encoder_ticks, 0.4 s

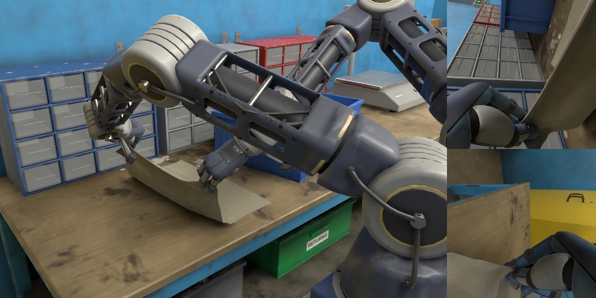R joints 27 57 70 131 39 -32 -142, 613 125 1008, 61 -1 -79, -5 100 -5, 0, tips 13 40 105, 23 41 105, 4 40 106, -11 38 102. L joints 30 63 32 71 53 30 -146, 914 158 1008, 59 -4 -81, -27 93 -24, 0, tips 13 -35 105, 17 -43 106, 3 -37 105, -11 -38 103. Torso joints 621. Camera 27 586 1393, 71 -60 -38, -65 -76 0
2359,2695,2844,3543,2497,1681,429,0,13,40,105,23,41,105,4,40,106,-11,38,102,2384,2763,2409,2852,2655,2394,385,0,13,-35,105,17,-43,106,3,-37,105,-11,-38,103,621

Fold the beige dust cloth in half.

2243,2797,2799,3486,2453,1611,448,0,15,59,96,16,29,100,4,32,102,-11,39,102,2438,2846,2414,2796,2643,2458,343,0,15,-56,95,16,-29,99,4,-32,102,-11,-39,103,621
